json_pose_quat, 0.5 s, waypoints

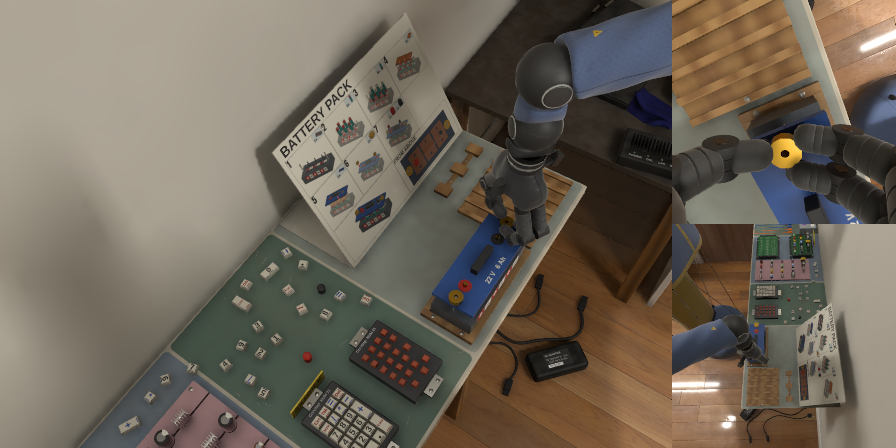R 620 -387 96, 1 3 -100, -98 21 0, 13, tips 0 -20 159, 15 16 160, -15 16 159. Base. Camera 263 183 1092, 47 -28 -83, -62 -78 -9
{"arm": {"position": [0.620, -0.387, 0.096], "rotation": [0.016, -0.628, 0.778, 0.010], "gripper": 0.013, "thumb": [0.000, -0.020, 0.159], "index": [0.015, 0.016, 0.160], "middle": [-0.015, 0.016, 0.159]}, "base": [0.000, 0.000, 0.000]}

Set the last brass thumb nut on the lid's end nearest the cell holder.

{"arm": {"position": [0.621, -0.387, 0.094], "rotation": [0.015, -0.620, 0.784, 0.010], "gripper": 0.022, "thumb": [0.000, -0.024, 0.159], "index": [0.015, 0.020, 0.160], "middle": [-0.015, 0.020, 0.159]}}
